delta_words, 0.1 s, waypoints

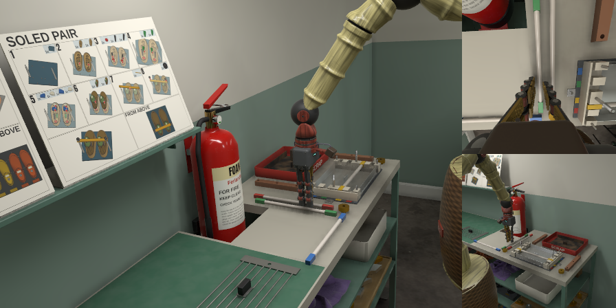R 184 602 1279, -1 100 0, 53 0 85, 18. Base. Camera 645, -3 32 95, 100 9 0

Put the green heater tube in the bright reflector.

R down 16 cw 1 B500500500
